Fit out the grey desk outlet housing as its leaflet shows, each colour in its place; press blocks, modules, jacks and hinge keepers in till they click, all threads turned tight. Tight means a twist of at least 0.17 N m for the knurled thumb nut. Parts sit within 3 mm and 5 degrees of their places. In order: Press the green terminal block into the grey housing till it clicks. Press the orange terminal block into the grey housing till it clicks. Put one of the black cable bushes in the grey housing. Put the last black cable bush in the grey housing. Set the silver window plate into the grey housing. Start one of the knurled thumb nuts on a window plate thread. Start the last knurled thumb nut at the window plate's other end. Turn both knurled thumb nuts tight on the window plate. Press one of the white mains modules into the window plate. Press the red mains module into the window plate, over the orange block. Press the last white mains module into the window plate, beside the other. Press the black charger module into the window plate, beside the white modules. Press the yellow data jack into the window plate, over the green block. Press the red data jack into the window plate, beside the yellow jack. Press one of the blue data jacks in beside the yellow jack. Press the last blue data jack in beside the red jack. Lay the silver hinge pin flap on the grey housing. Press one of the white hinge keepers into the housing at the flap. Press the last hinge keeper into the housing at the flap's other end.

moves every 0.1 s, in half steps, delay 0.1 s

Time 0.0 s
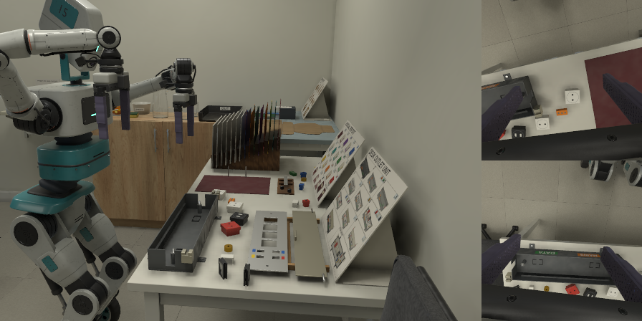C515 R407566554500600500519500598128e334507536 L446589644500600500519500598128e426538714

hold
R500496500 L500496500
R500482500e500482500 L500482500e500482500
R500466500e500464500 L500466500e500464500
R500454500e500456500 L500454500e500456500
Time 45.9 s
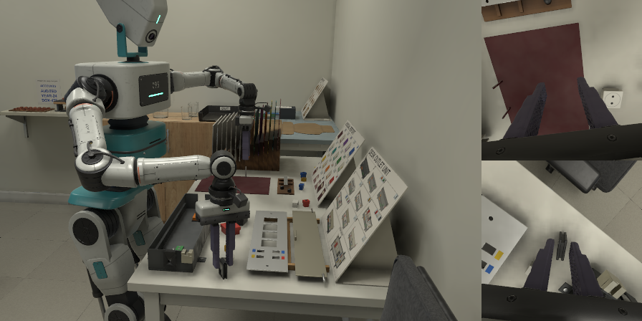C515 R487639497500600500408500460025e412575493 L505613669500600500490500401050e468537734

R500500500500500500500
hold
hold
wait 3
R500462500
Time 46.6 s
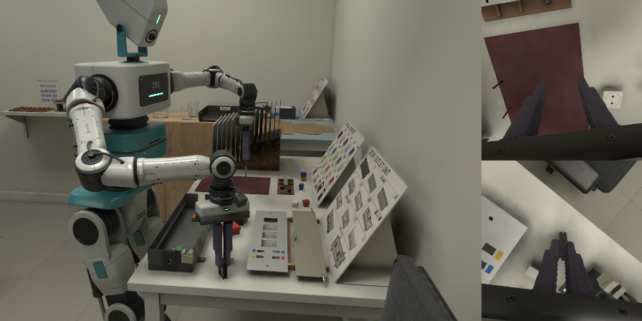C515 R487639497500600500408500460011e412575493 L505613669500600500490500401050e468537734

R499422502
R498404514502496501500
R493408532501490503500e512464488
R488432563503482504500e511466490
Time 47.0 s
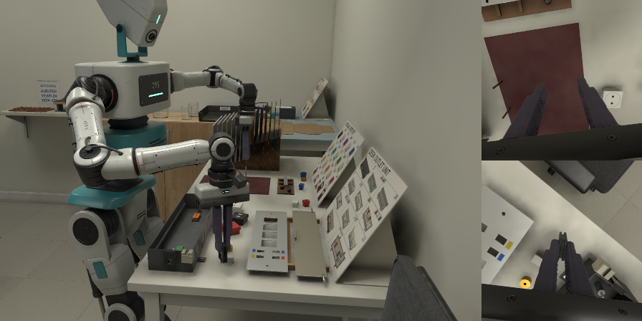C515 R487626498501600500409501459011e413570491 L505613669500600500490500401050e468537734

R481462591503476504500e510474494
R479484605505472503500e512480497
R477496609507470503500e518490504
R479500609507470503500e525490508
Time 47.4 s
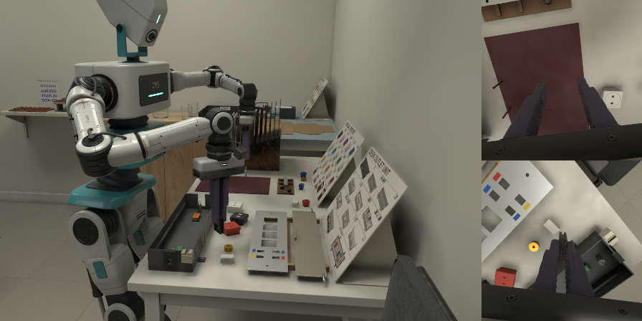C515 R483615516499600501417500444011e415564489 L505613669500600500490500401050e468537734

R479500609505470503500e532494513
R479500609505470503500e537504520
R478500611506470501500e542502524
R479500609506470501500e547494527
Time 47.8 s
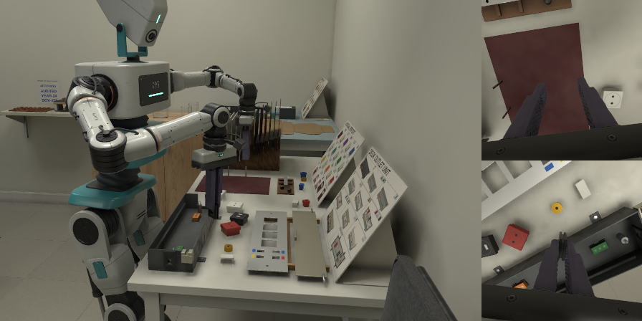C515 R478615540496600504432501427011e422563492 L505613669500600500490500401050e468537734

R477500609506470501500e550502535
R479500609508470502500e552512545
R479500609508470502500e554502546
R479500608506470501500e556490549
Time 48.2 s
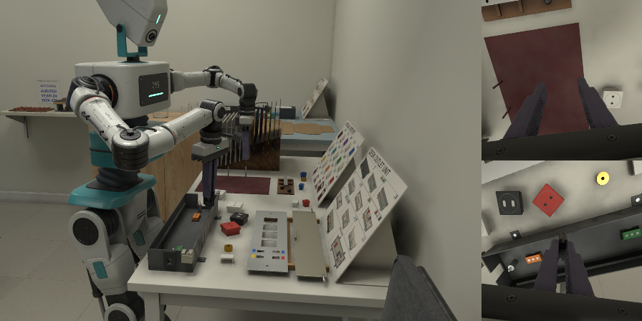C515 R473615564494600507451503413011e433564500 L505613669500600500490500401050e468537734

R479500608506470501500e555498557
R479500608507470499500
R478502607507470499500
R479508603507472499500
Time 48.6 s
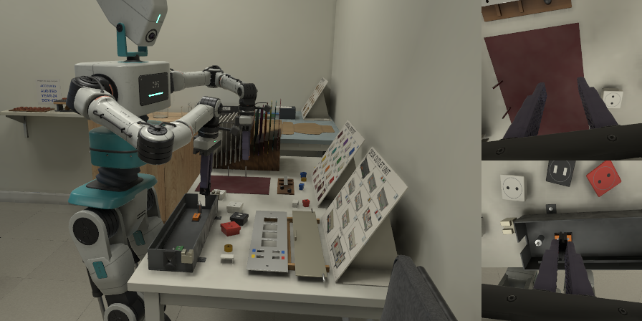C515 R468616588492599510472507404011e445564513 L505613669500600500490500401050e468537734

R482516593507476499500
R486526566505482498500
R493530539503490499500
R497520516503496499500
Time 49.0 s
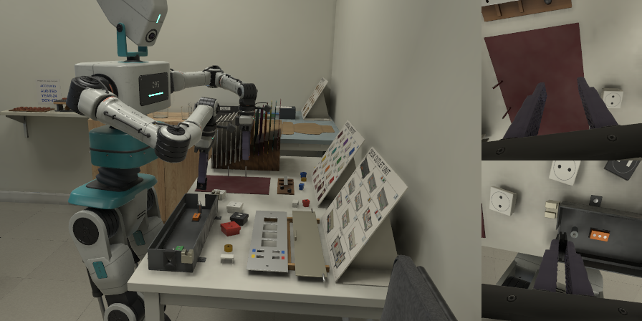C515 R464620608491599512491511401011e453567529 L505613669500600500489500401050e468537734

hold
R500502500
R500500500
R500500500
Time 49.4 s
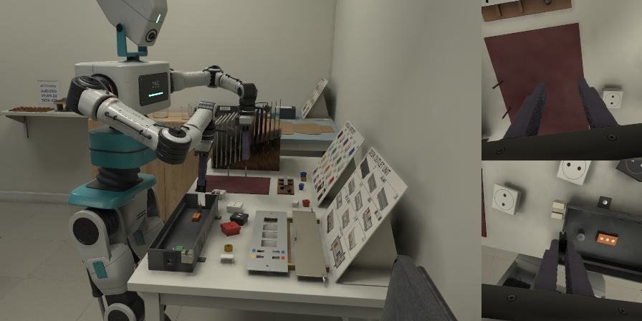C515 R464622610491599513492512401011e452568529 L505613669500600500489500401050e468537734

R500506500
R498510499
R498510499
R500508500
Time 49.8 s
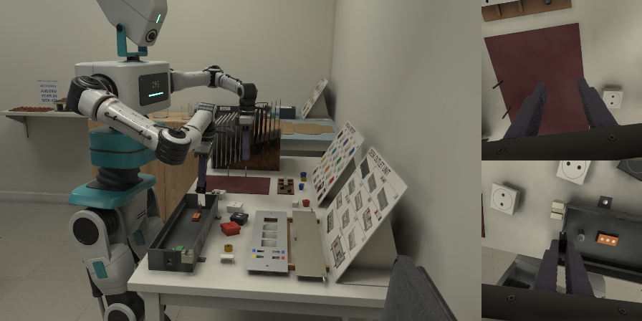C515 R464623610491599513492512401011e452569529 L505613669500600500490500401050e468537734

R502506505
R502504510
R503504508
R505502504
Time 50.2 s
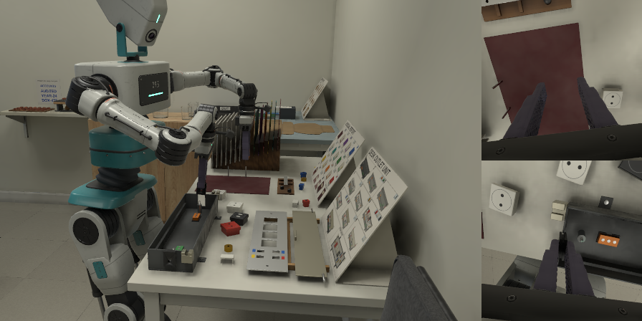C515 R464624610491599512492511401011e452569530 L505613669500600500490500401050e468537734

R507502503502500501500
R510502503498500499500
R507502503494506495500
R504504506490510489500
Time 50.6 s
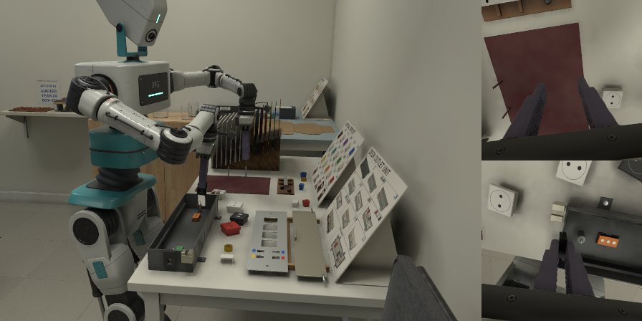C515 R464625610490599509490508401011e453568532 L505613669500600500490500401050e468537734

R500508504487506485500
R496510503487500485500
R499508502492498489500
hold
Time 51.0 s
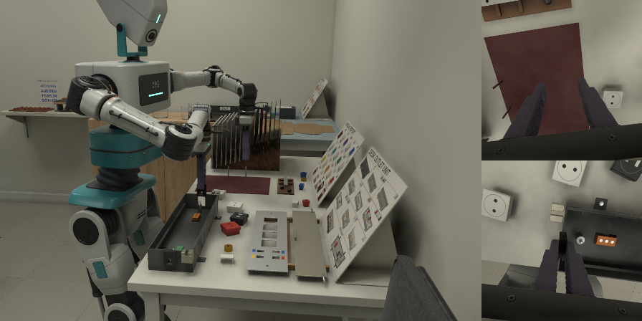C515 R464626611499600501489501401011e455568536 L505613669500600500490500401050e468537734

hold
R500522500
R500542500
R500546500
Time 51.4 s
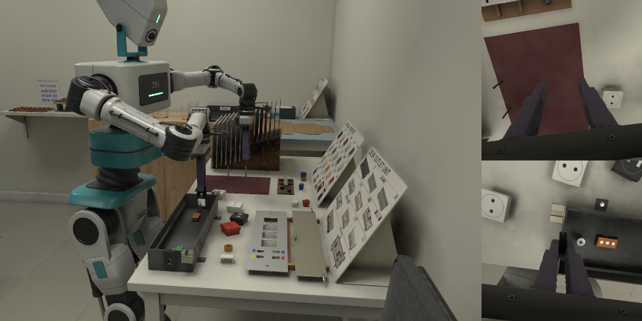C515 R464630611500600500489500401011e455568537 L505613669500600500489500401050e468537734

R500538500
R500522500
hold
hold
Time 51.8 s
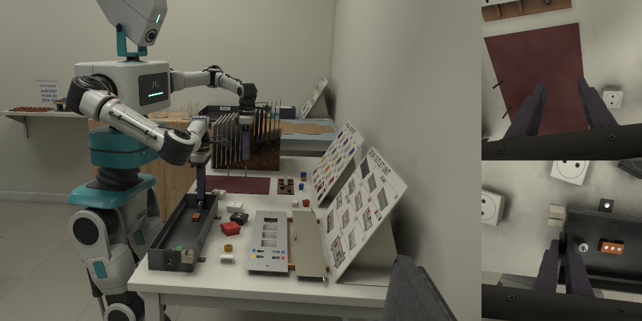C515 R463635611500600500489500401011e453571537 L505613669500600500489500401050e468537734

R500506500500500500511
hold
hold
hold
R500498500
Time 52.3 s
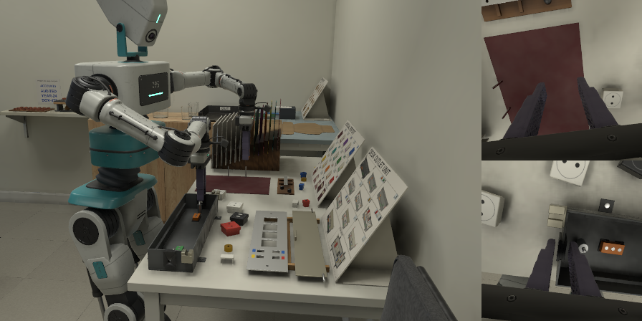C515 R464636611500600500489500401022e453572537 L505613669500600500490500401050e468537734

hold
hold
hold
R500474500
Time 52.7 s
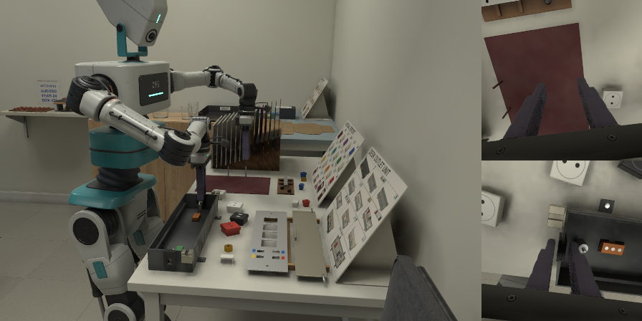C515 R464636611500600500489500401022e453572537 L505613669500600500490500401050e468537734

R503448499
R513434486
R528434469499500502540
R550458446499500502540
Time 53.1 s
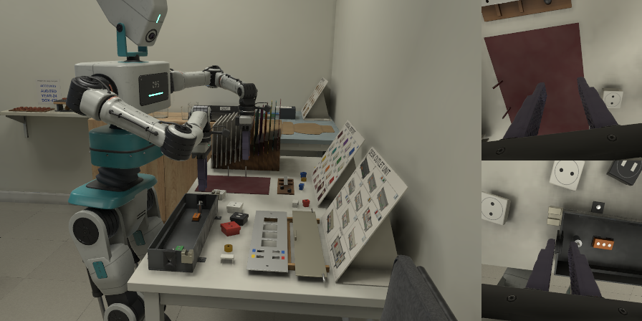C515 R466625609500600500489500401022e455567535 L505613669500600500490500401050e468537734

R567486430500500500540
R571500421500500500540
R574504420500500500540
R574506420500500500540
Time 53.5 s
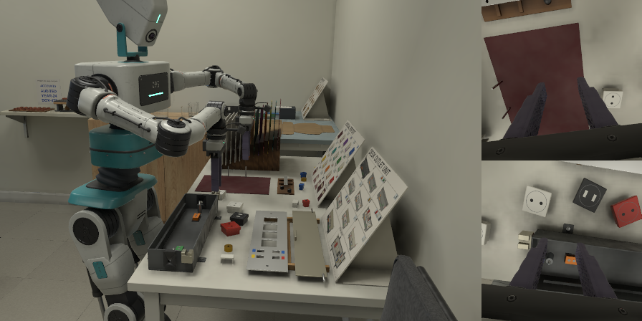C515 R480621594500600500489500401056e453562525 L505613669500600500489500401050e468537734

R574506420500500500524
R575504423
R575504423
R574506420
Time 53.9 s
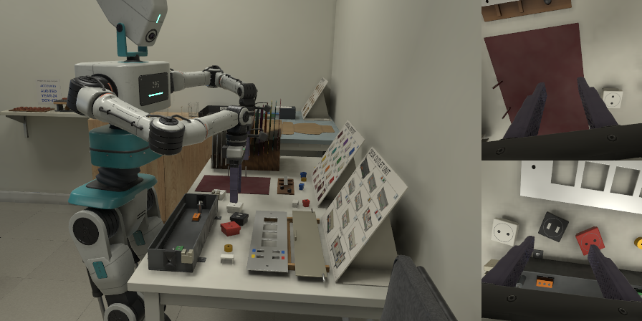C515 R497622576499600501489500401086e450559518 L505613669500600500490500401050e468537734

R573506422
R573510422
R571516425
R562536436
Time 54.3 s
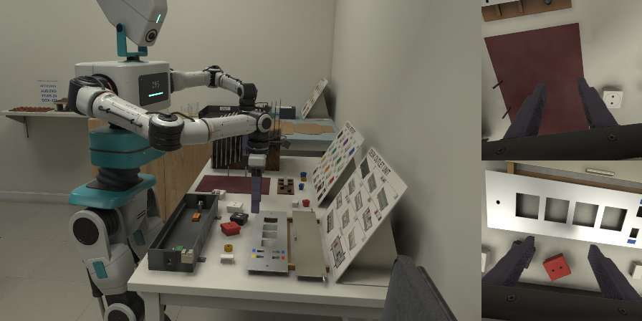C515 R513625559499600501489501401086e450556517 L505613669500600500490500401050e468537734

R548554450
R527560471
R511552490
R503532499
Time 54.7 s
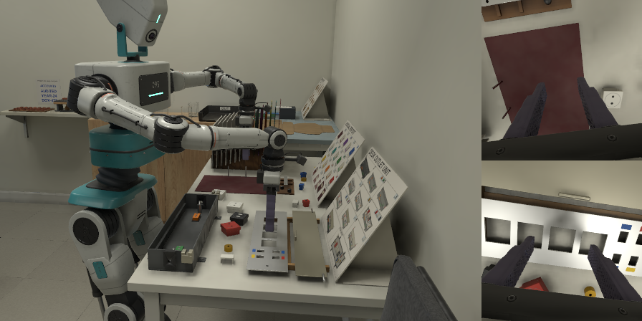C515 R521635549499600501489501401086e452559521 L505613669500600500490500401050e468537734

hold
hold
hold
R499516502498500499500
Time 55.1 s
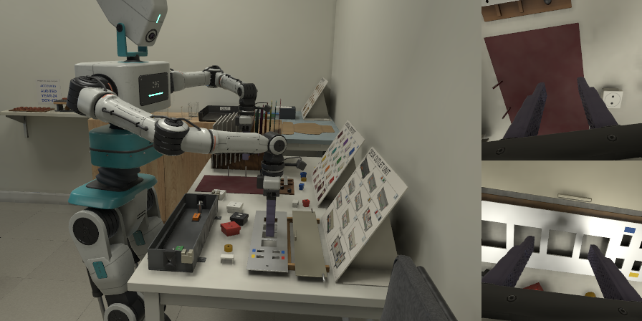C515 R521638549500600500489500401086e452560522 L505613669500600500489500401050e468537734

R496530503
R496532503
R498524499
R500514500
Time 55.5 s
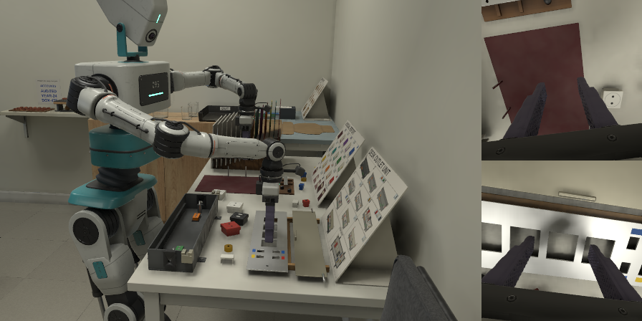C515 R521643550500600500489499401086e452563523 L505613669500600500489500401050e468537734

R500506500
R500502500
R500502500500500500460
R500502500500500500460
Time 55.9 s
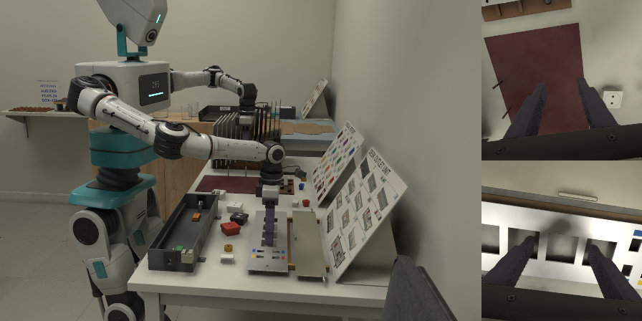C515 R521645550500600500489500401086e452563524 L505613669500600500489500401050e468537734

R500500500500500500460
R500500500500500500460
R500500500500500500490
R500500500500500500490
R500500500500500500490
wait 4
R500462500
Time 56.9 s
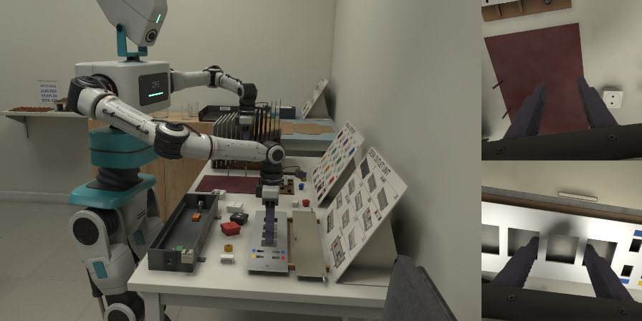C515 R521645550500600500490500401070e452564524 L505613669500600500490500401050e468537734

R497426501
R483408503
R458412509
R430436511
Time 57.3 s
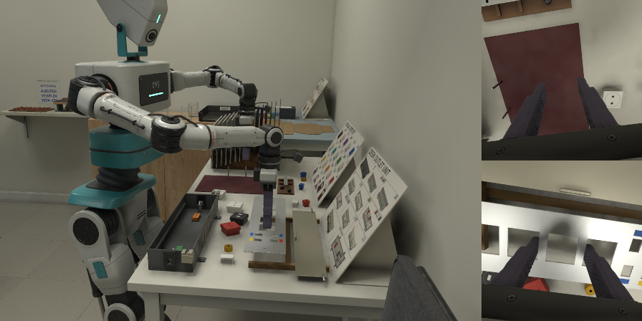C515 R518630550500600499489499401070e451558519 L505613669500600500490500401050e468537734

R407466513
R396486514
R395494516
R394498518
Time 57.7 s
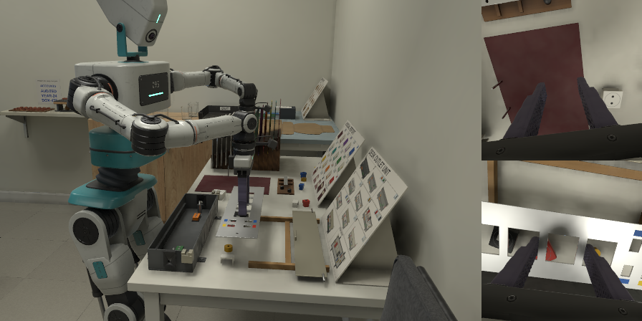C515 R495623553501600499489499401070e439557503 L505613669500600500489500401050e468537734

R392500517
R392502517
R395504516
R402514515
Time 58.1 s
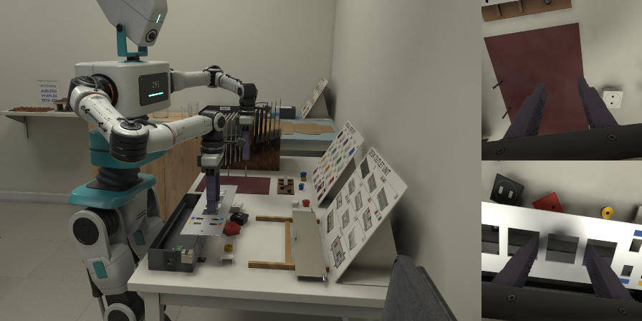C515 R472623557501600499489500401070e429559495 L505613669500600500490500401050e468537734

R411526515
R439534511
R469536505
R488524503
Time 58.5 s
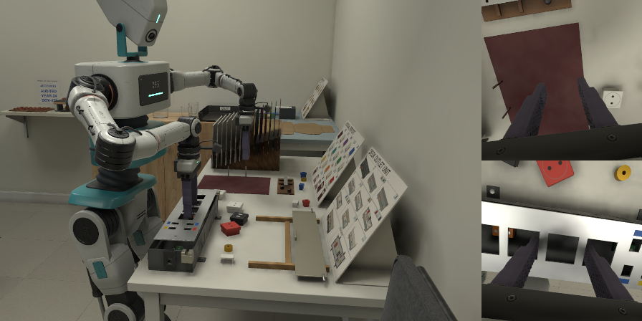C515 R459629559500600500490500401070e424562493 L505613669500600500490500401050e468537734

hold
R500498500
hold
R500500500
R500510500
R498520499
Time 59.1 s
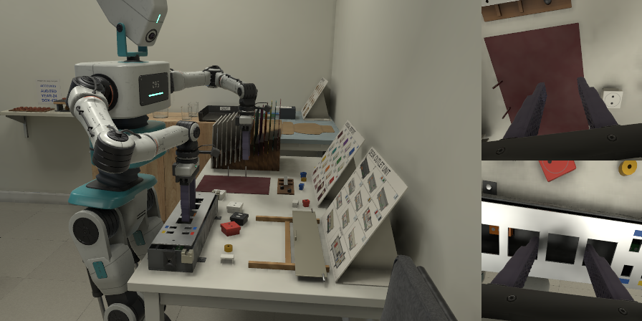C515 R458632559500600500490500401070e423563493 L505613669500600500490500401050e468537734

R499520497
R500516500
R500512500
R500508500499500497500
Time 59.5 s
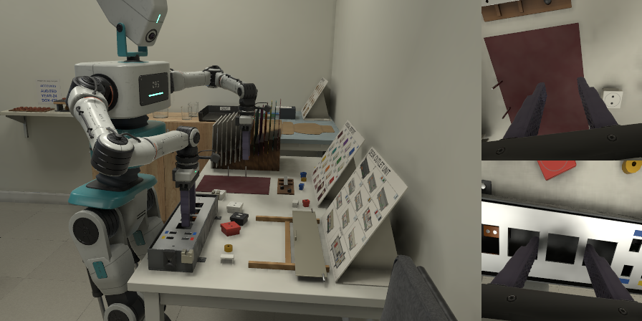C515 R458636559500600500489500401070e422565493 L505613669500600500489500401050e468537734

R500508500
R500508500500500500500
hold
hold
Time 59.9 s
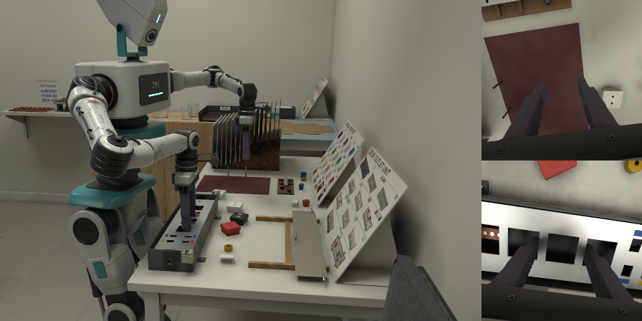C515 R458638559501600500489500401070e422566493 L505613669500600500489500401050e468537734

hold
R500508500
R500514500
R500510500
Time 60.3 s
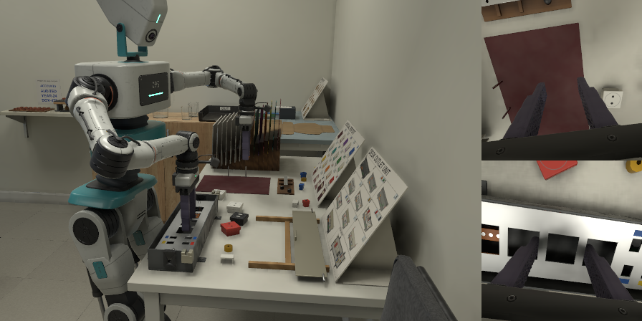C515 R458640559500600500489500401070e421567493 L505613669500600500490500401050e468537734

hold
hold
R500506500500500500513
hold
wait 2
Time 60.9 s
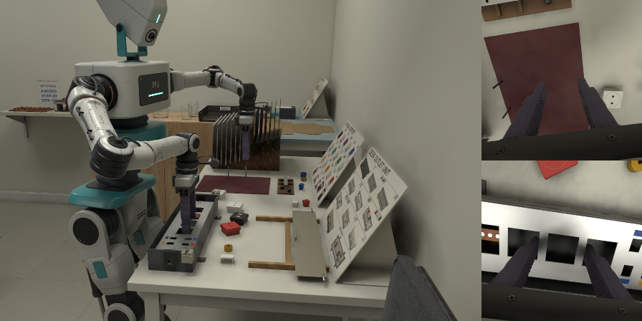C515 R458640559500600500489500401070e421567494 L505613669500600500490500401050e468537734

hold
hold
hold
hold
R500476500
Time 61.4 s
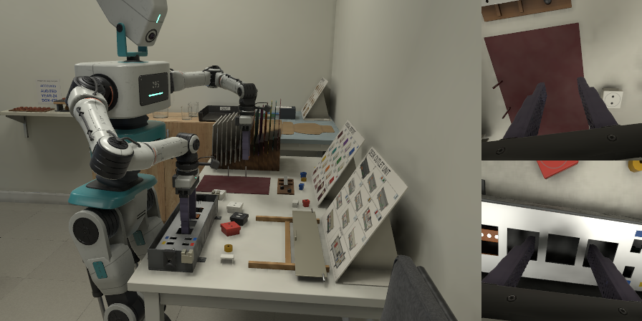C515 R458641559500600500489500401083e421567494 L505613669500600500490500401050e468537734

R504452497500496500500
R515438487500474500500
R526436477500450500500
R536452471499434502500
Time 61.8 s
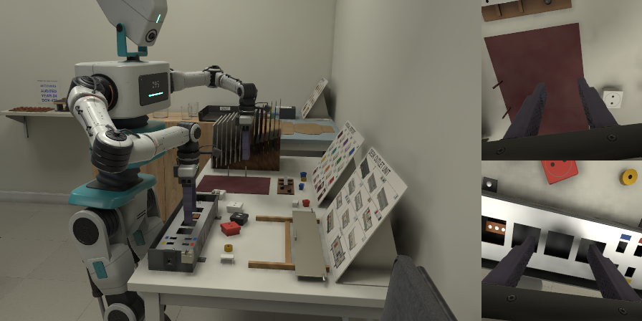C515 R460630557501600500503500400083e422563492 L505613669500600500490500401050e468537734

R543472465499424502460
R544488463500420500460
R544494463500418500460
R544498463500418500466
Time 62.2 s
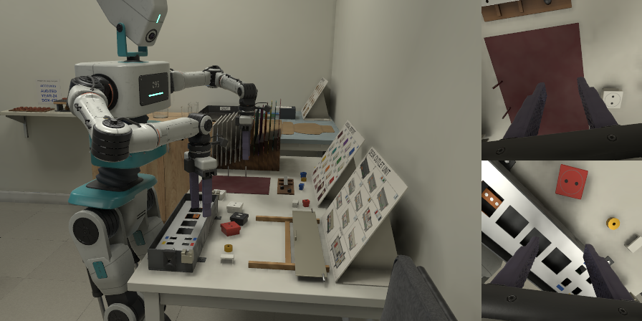C515 R469624549500600500557500418060e423556490 L505613669500600500490500401050e468537734

R544500463500418500500
R544502463498420499500
R546504464498420499500
R544510463500418500500
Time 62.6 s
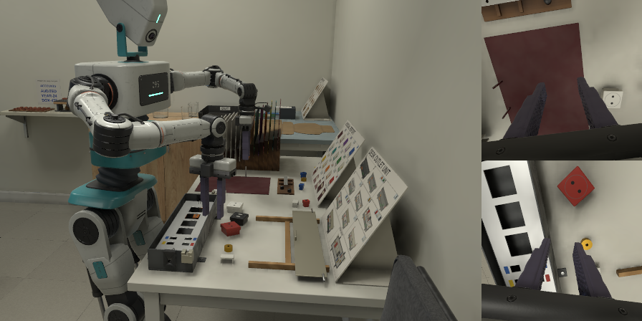C515 R479624541500600500594500466037e424554490 L505613669500600500489500401050e468537734

R541520464500420500500e513494506
R540538468500428500500e514502509
R534552474499438497500e511512510
R519556484499464497500
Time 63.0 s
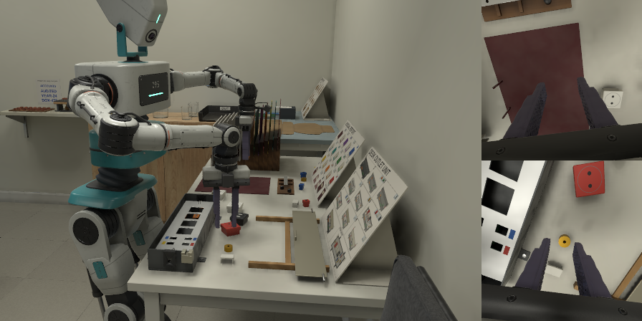C515 R488631534499600500597501522037e427553492 L505613669500600500490500401050e468537734

R505548494500488500500
R500528500500498500500
hold
R500500500
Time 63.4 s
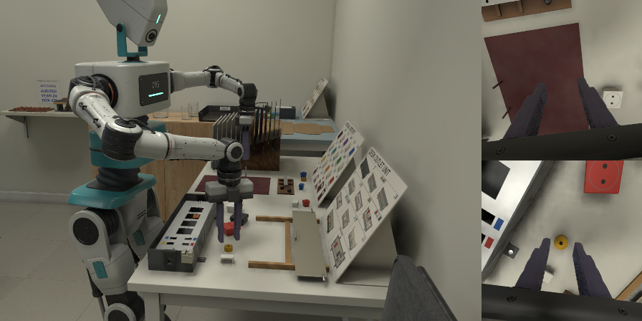C515 R490639533500600500594500533037e428557494 L505613669500600500489500401050e468537734

hold
R498502499
R498516499
R498532499
R498534499
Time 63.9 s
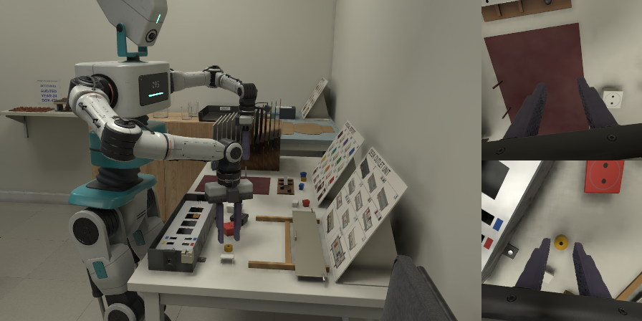C515 R490640533500600500595500533037e428557494 L505613669500600500490500401050e468537734

R501526498
R500516500
hold
hold
